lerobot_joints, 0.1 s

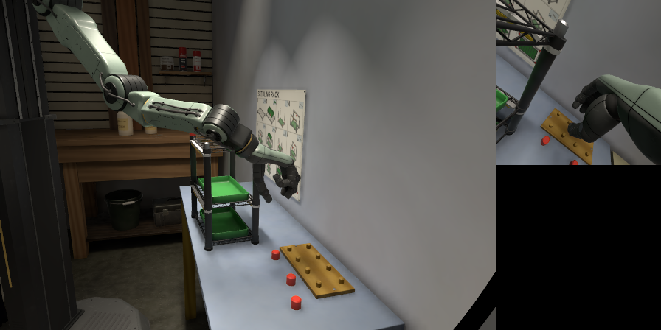R joints 26 41 45 44 -61 -67, 785 -180 199, 17 10 -98, 87 46 20, 34, tips 20 30 148, 31 83 150, 8 83 150, -13 48 80. Torso joints 789. Base. Camera 785 -1017 476, -9 97 -23, 99 10 2
{"j1.pos": 25.9, "j2.pos": 40.9, "j3.pos": 44.9, "j4.pos": 43.9, "j5.pos": -61.0, "j6.pos": -67.0, "grip.pos": 29, "thumb_x.pos": 19.7, "thumb_y.pos": 30.0, "thumb_z.pos": 148.5, "index_x.pos": 30.9, "index_y.pos": 82.8, "index_z.pos": 150.4, "middle_x.pos": 7.6, "middle_y.pos": 83.2, "middle_z.pos": 149.7, "ring_x.pos": -13.4, "ring_y.pos": 48.3, "ring_z.pos": 79.5, "t1.pos": 789.1, "forward.pos": 0.0, "left.pos": 0.0, "turn_left.pos": 0.0}

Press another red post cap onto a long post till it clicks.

{"j1.pos": 25.9, "j2.pos": 40.8, "j3.pos": 45.3, "j4.pos": 43.8, "j5.pos": -61.2, "j6.pos": -66.8, "grip.pos": 30, "thumb_x.pos": 19.8, "thumb_y.pos": 29.8, "thumb_z.pos": 148.5, "index_x.pos": 30.6, "index_y.pos": 82.0, "index_z.pos": 150.3, "middle_x.pos": 7.6, "middle_y.pos": 83.3, "middle_z.pos": 149.6, "ring_x.pos": -13.4, "ring_y.pos": 48.1, "ring_z.pos": 78.8, "t1.pos": 764.9, "forward.pos": 0.1, "left.pos": 0.0, "turn_left.pos": 0.0}
